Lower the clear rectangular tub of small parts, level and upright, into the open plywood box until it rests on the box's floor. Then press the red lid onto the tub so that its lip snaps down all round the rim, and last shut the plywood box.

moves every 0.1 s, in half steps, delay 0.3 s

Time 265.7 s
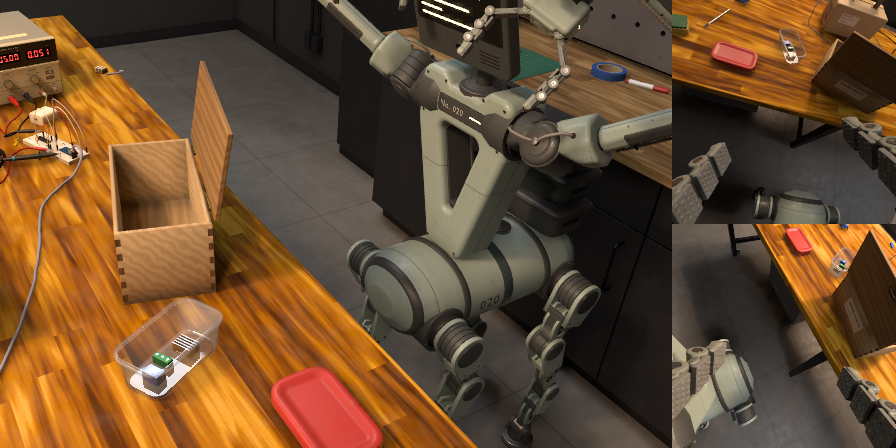C532 R521593598494577436400496506116e487603688 L563593503439575474428460556116e667600513

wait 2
L504498498502502501500
L509496491502504504500
L515494483504506505500e511518495
L521492478505508506500e514522498
L525488476506510509500e514530491
L528488471506514512500e515538486
L532490466507518515500e515546483
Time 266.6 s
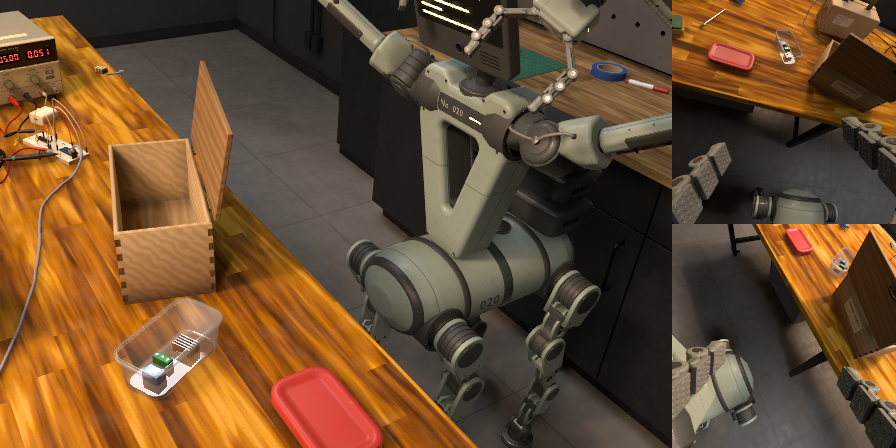C532 R521593598494577436400496506116e487603688 L565592500435573478431457558116e668602511

L534492460505520516500e512552479
L532494459506524519500e508554476
L531496458505526521500e503558472
L527498456504530522500e495558469
L521500454501532526500e489558467
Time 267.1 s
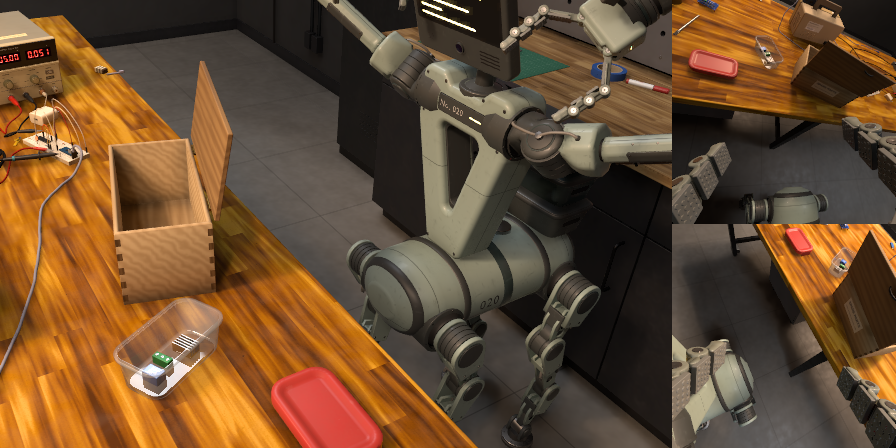C532 R521593598494577436400496505116e487603688 L574589491423564494449444565116e672615507

L514502453499534529500e481560464
L506502458498536530500e469558458
L494502461494538533500e460552456
L484500464490538535500e451542455
L474496468489536536500e444534454
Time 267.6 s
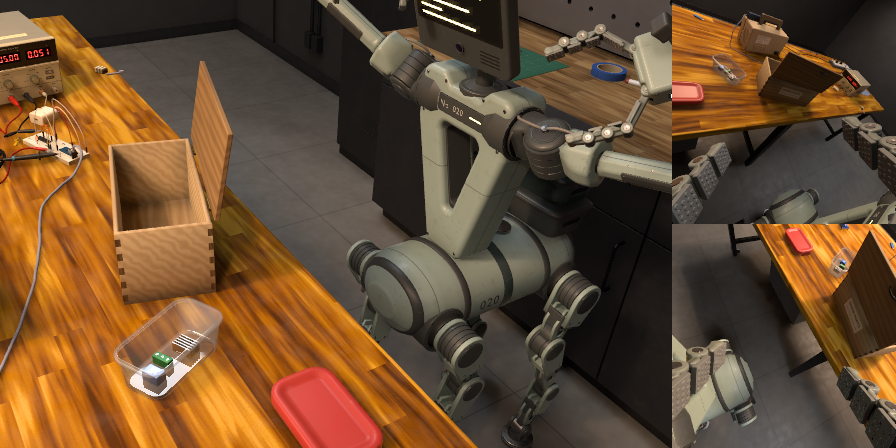C532 R521593598494577436400496506116e487603688 L580588479412542522488434575116e670632498

L457494474486536537500e433528456
L428500477481534536500e423516459
L390512477478526534500e421502462
L356528484476518530500e419502468
L335548492472512524500e418500473
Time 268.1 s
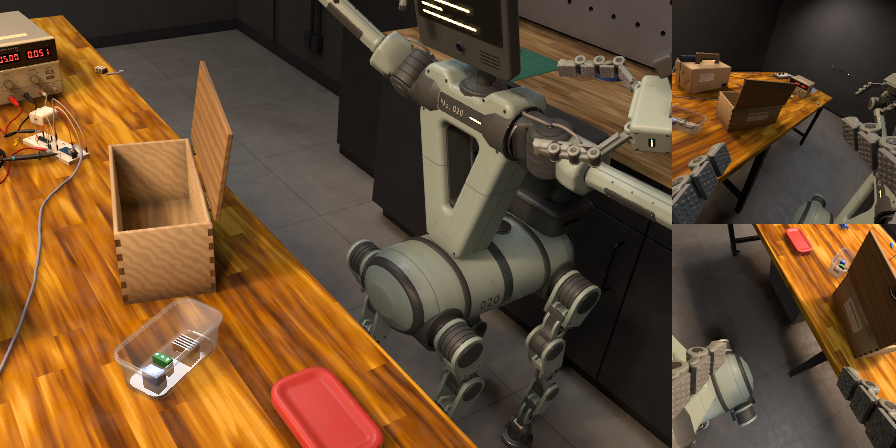C532 R521593598493577436400496506116e487603688 L574587470414517549533445577116e655644485

L330562500470506520500e422496478
L334568511467504518500e429494485
L346570522465504517500e432488488
L360572527465502514500e440488494
L374572530466502513500e445488497
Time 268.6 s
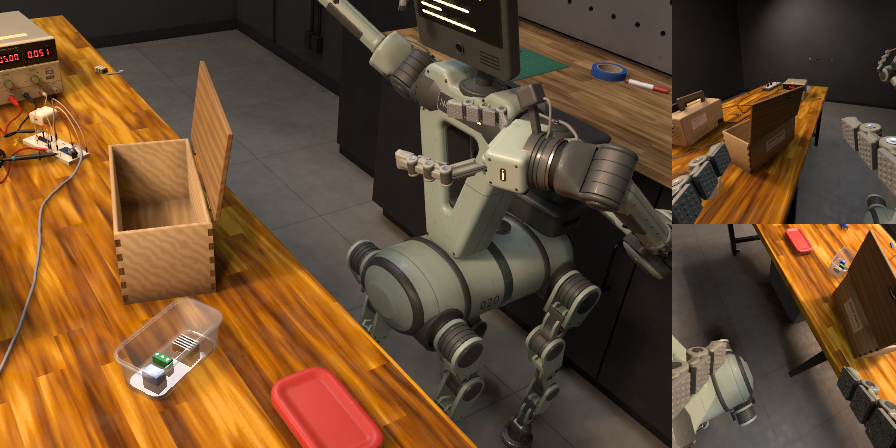C532 R520593598493577436400496506116e487603688 L530599467422510562559480578116e631644476

L389570531467502511500e447488498
L403564531466504510500e452488502
L419560530469504509500e456488503
L432554525473502507500e468490504
L448546521476502505500e475490504
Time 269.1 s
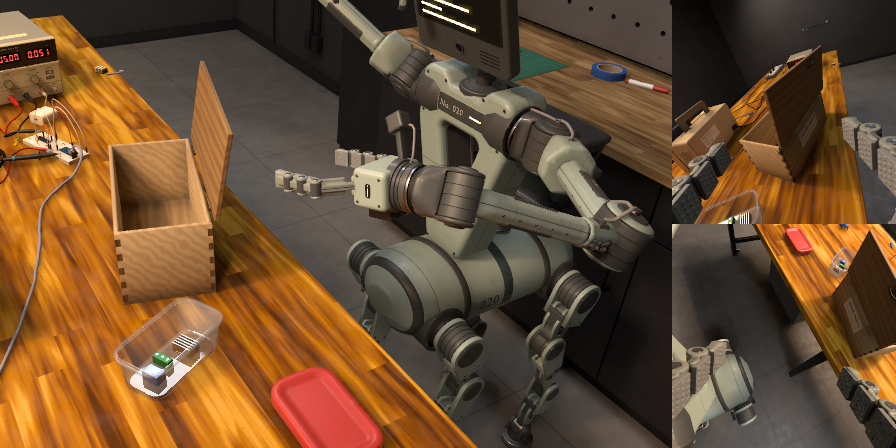C532 R520593598493577436400496506116e487603688 L494618476423521561564515576116e612640474

L460538518480502503500e478492504
L472528512485502504500e483492503
L483518507490502503500
L493508503
L497502500
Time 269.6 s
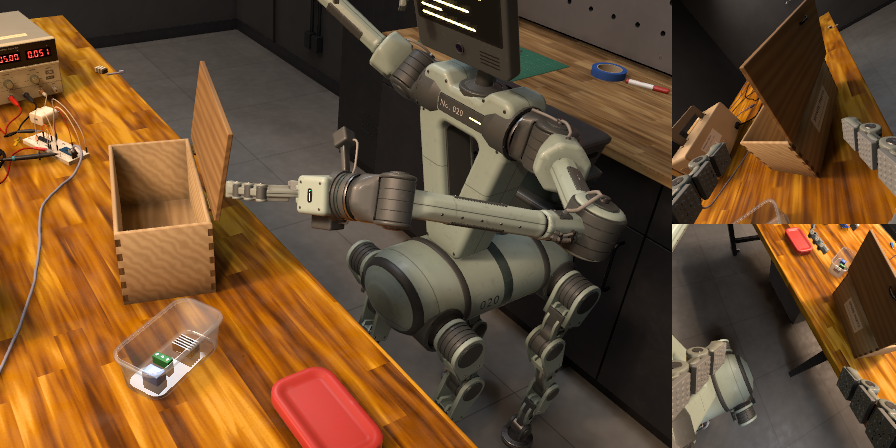C532 R520593598494577436400496506116e487603688 L478631482424530558565536567116e601637475

hold
hold
L487506511500500500460
L472512522500500500460
L460516531498500499460
L455518534
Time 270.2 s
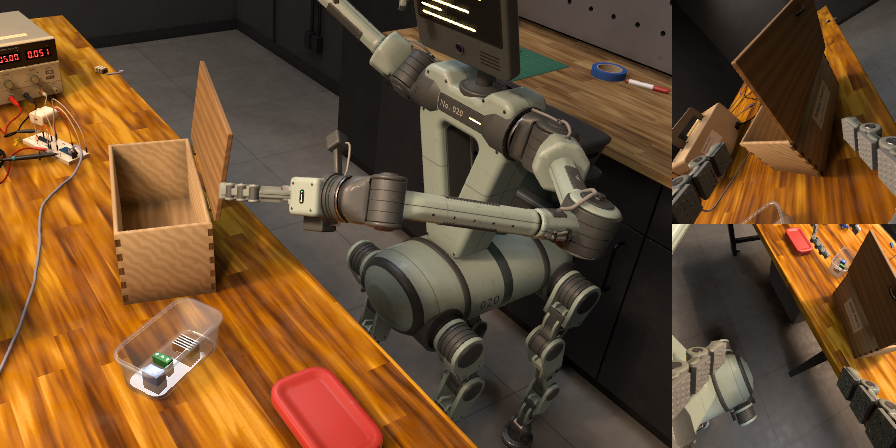C532 R521593598493577436400496506116e487603688 L476632483424531557565538566116e600636475

L460516531500500500460
L472512522502498501460
L486506509500498500460
L496502502500500500500
hold
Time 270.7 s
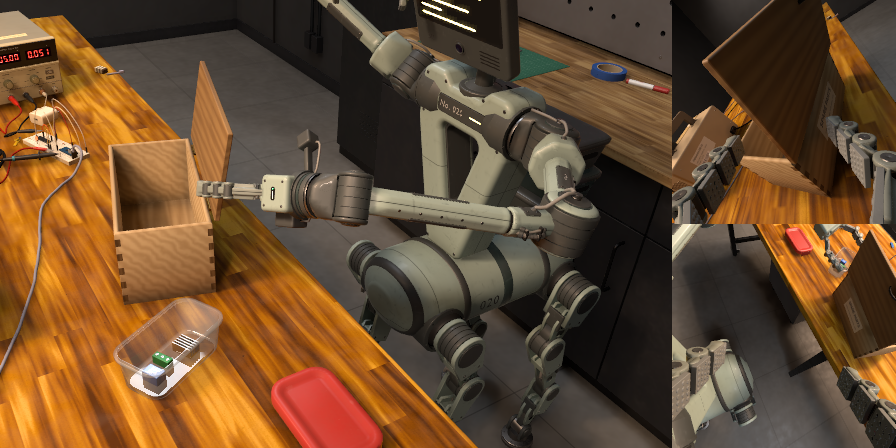C532 R520593598494577436400496506116e487603688 L465637491424532557565538565084e592637476

hold
hold
hold
L512500514500494500500
L523500529500488500500
L532498538500484500500
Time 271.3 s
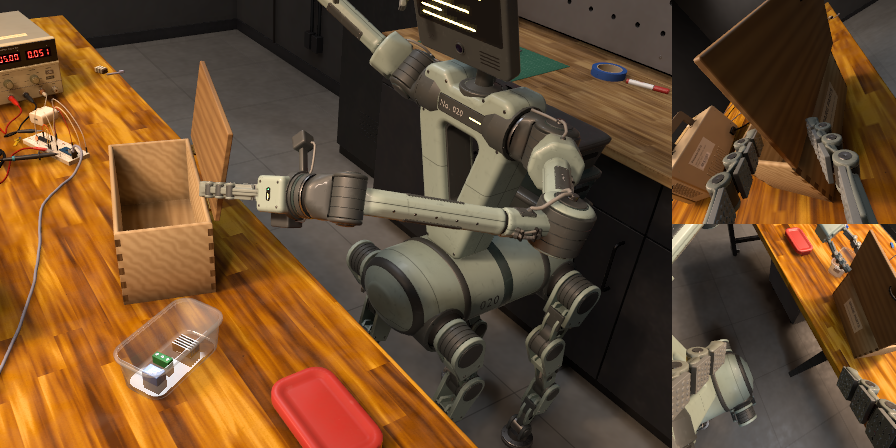C532 R521593598493577436400496506116e487603688 L464637492424531557565538566052e591637476

L534500542500484500500
L536502546500484500500e558478498
L535502547500484500500
L535502547498484499500
L533504546498484499500
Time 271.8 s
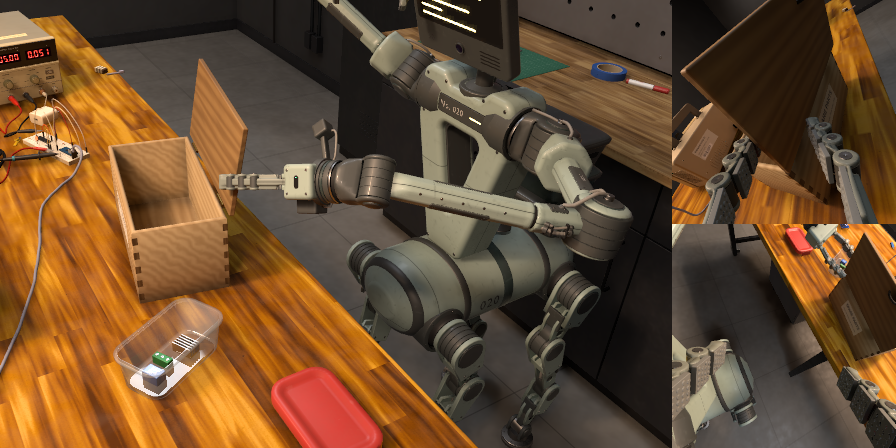C532 R521593598494577436400496505116e487603688 L471637500417531546556538574052e604636475

L534504545498484499500
L533502543501484498500
L529500538501486498500
L524500532500490500500e521458515
L513502519e510472510
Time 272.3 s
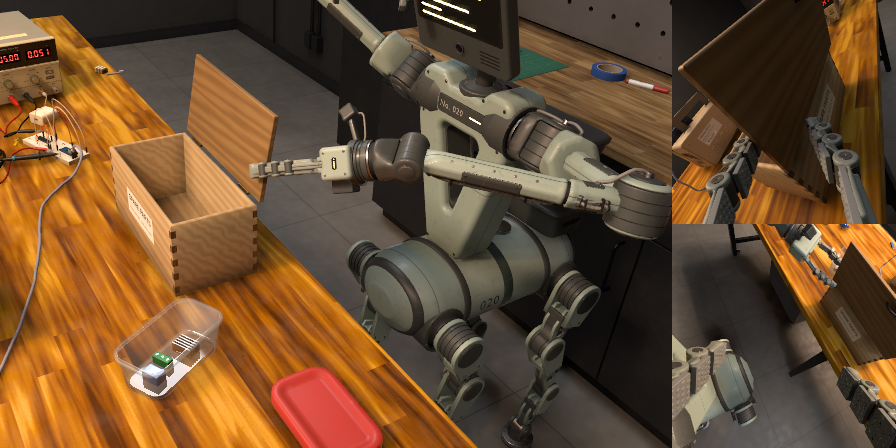C532 R520593598494577436400496506116e487603688 L481638512410531531542539582052e618627476

Le500492503
L499502502500500497500
hold
L499500502
hold
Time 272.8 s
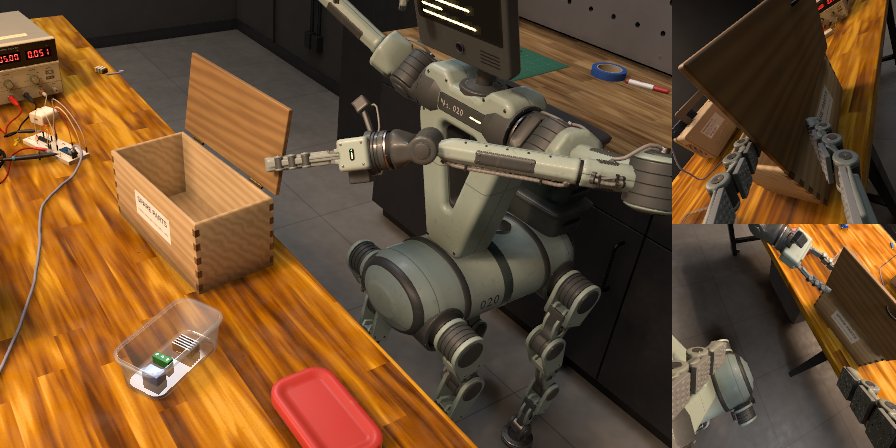C532 R521593598494577436400496506116e487603688 L485638517408531526537538585052e623619479

hold
L514492491500500500540
L531482478500500500540
L547472465500496500540
L549470459503490500540
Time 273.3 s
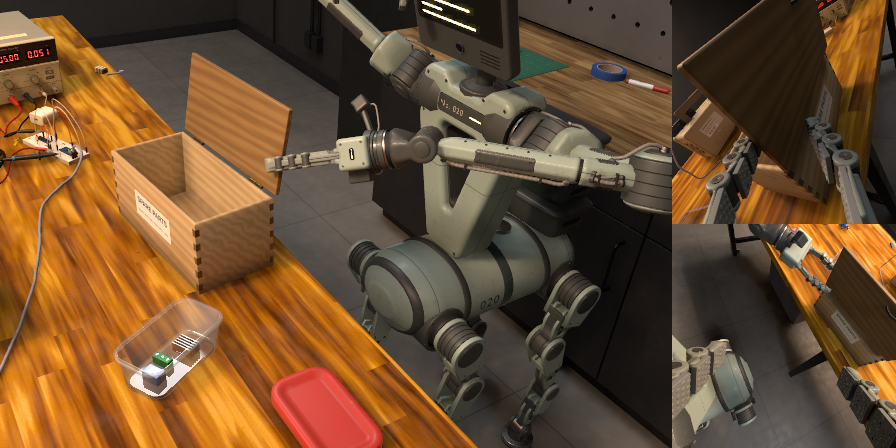C532 R520593598494577436400496506116e487603688 L486638517409532525537538585052e623619479

L517472456508478496540
L481476451512468494540
L464478451512466494540
L462478450511466495532e467448511
L465476450512464497500
